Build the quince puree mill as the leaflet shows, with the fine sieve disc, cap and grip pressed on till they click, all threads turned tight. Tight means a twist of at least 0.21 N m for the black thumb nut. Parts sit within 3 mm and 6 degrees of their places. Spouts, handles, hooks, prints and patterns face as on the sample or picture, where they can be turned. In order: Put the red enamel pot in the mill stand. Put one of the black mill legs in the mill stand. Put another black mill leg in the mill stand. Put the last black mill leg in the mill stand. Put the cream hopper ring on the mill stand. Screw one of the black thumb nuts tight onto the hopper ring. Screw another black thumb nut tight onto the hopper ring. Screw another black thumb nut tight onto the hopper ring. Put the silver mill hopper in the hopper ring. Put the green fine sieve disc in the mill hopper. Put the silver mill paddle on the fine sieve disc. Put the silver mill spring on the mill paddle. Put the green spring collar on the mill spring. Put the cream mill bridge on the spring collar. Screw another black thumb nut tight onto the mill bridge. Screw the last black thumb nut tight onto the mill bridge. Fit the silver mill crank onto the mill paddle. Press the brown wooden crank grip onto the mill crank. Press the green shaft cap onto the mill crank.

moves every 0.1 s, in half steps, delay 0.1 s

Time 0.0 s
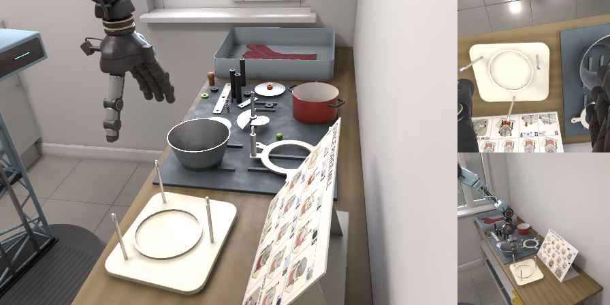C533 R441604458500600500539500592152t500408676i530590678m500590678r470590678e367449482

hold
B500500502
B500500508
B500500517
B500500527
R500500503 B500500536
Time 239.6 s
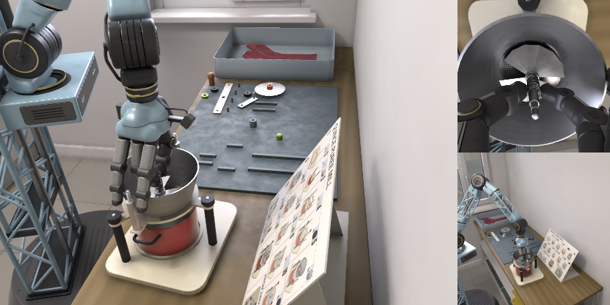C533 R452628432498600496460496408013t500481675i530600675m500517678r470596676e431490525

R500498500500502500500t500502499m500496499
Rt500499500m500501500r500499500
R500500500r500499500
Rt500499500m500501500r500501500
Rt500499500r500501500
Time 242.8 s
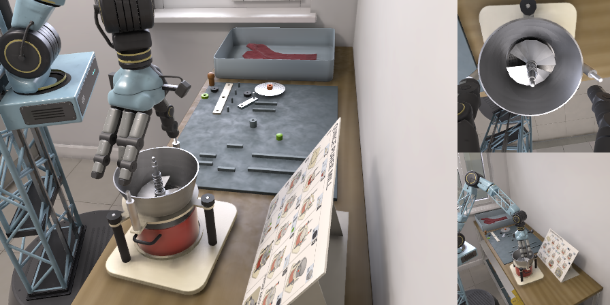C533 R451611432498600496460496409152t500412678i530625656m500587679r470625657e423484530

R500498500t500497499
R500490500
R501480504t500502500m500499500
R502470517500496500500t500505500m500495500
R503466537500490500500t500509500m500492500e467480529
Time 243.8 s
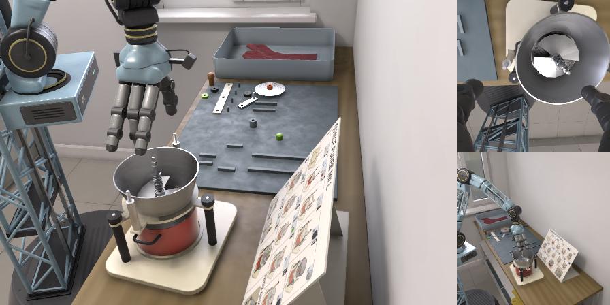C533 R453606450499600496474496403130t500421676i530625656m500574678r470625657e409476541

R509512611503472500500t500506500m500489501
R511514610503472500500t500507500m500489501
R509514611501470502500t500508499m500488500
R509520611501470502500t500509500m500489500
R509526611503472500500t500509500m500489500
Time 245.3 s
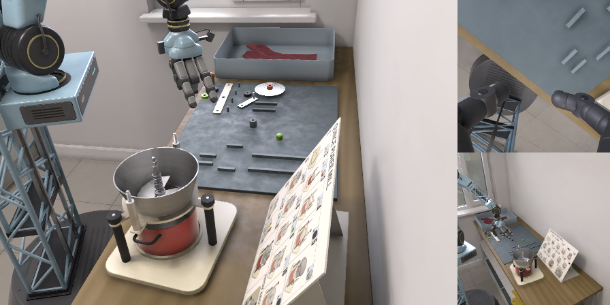C533 R460629535499600497548498412050t500458668i530625656m500531660r470625657e389472562

R507542605504474499500t500505498i500499501m500498499
R508542607504472499500t500498504i500496503m500495498r500498502e518522548
R511540607503472497500t500496501i500500501m500499500r500500499e519524552
R511542607502474499500t500500498m500501500e522526553
R510542606503474500500t500503497m500502501r500501499e524528548
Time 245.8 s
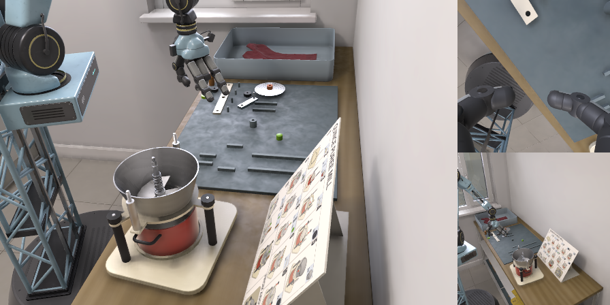C533 R462640563500600498568499427039t500464661i530622659m500526659r470623658e394478575

R511542604503474500500r500503497
R511542607503474500500
R511542607504474499500t500503499r500505496
R510542606504472499500t500503500r500503497
R508540601502474499500r500504496
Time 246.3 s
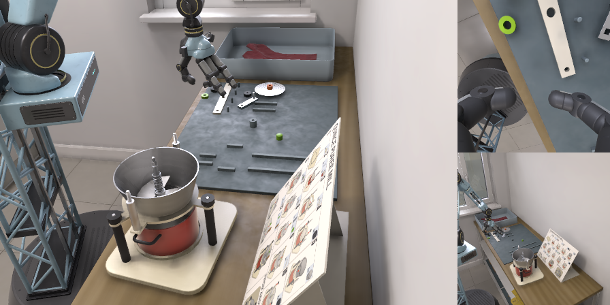C533 R464651590499600499583500445038t500467658i530624657m500528660r470621660e399486589

R508542586502478499500r500501499
R507544563503484500500r500501499
R505538533503492500500
R503528513
R501514502
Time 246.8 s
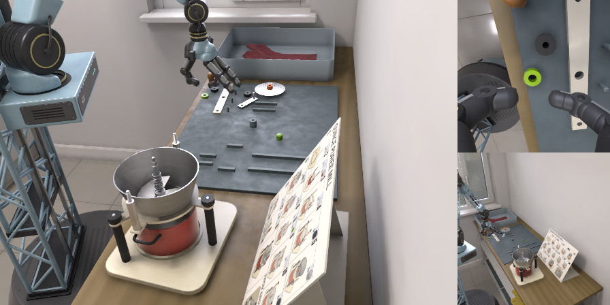C533 R465662609499600499592500460035t500469658i530624657m500528660r470624657e404495600

R502506499502500499500
hold
hold
R502506499
R502514499
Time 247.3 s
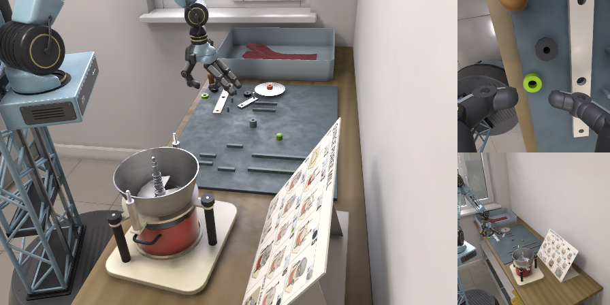C533 R466664610500600500592500460035t500469658i530624657m500528660r470624657e406496600

R500526500e515516511
R500532500t500502500m500498500e519520513
R500528500t500505500m500495500e518516508
R500520500e515510503
Rt500504499m500495500e508504501
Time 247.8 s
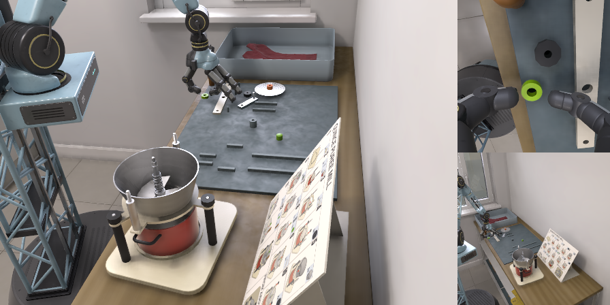C533 R466670610500600499592500460033t500471658i530624657m500527660r470625657e410500602

R500502500t500503500m500495500
Rt500503500m500495500
Rt500503500m500495500
Rt500504499m500495500
Rt500504499m500495500
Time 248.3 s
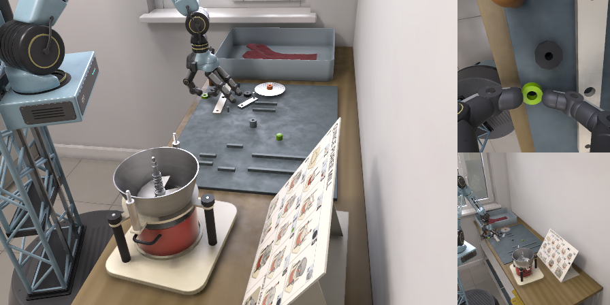C533 R466671610500600500592500460020t500475658i530624657m500519660r470625657e411500603

Rt500501499i500500501m500498499r500499501
Rt500502498i500495504m500495497r500495504
Ri500493506r500493506
Rt500504498i500494505m500494498r500492506
Ri500499501m500494498r500493506
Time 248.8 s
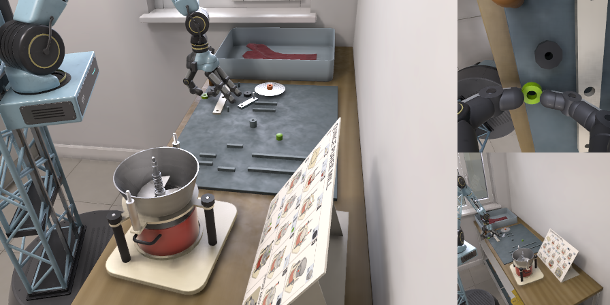C533 R466671610500600500592500460018t500476658i530618663m500518660r470621660e411500603

Rt500505498i500500499m500493497r500492506
Ri500499500r500492505
R500490500t500506497i500497502m500492496r500492505
R500478497i500492505m500491496r500492505
R498458489500494500500t500507497i500492505m500490496r500492505
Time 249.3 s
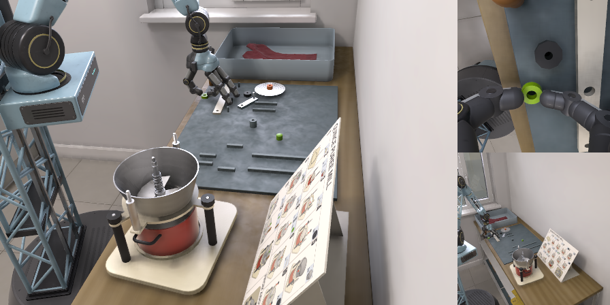C533 R466670610500600500592500460018t500476658i530614666m500517660r470609668e410500602

R497446476500488500500i500492505m500490495r500492505
R495446451500478500500i500492505r500493504
R495456430500470500500i500492505r500494503
R493464416501464502500e499462432
R493468416500462500500e499466432
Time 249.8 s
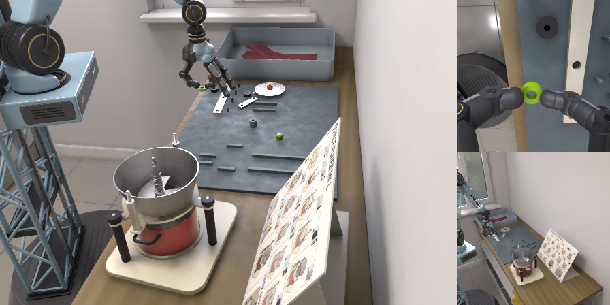C533 R465659601501600500597499474018t500476658i530602673m500517660r470599675e406490592

R493470416498462501500r500497501e499468432
R495472415498462501500e498470433
R493472413498462501500e495472433
R492472414500462500500e490472434
R492470414500462500500
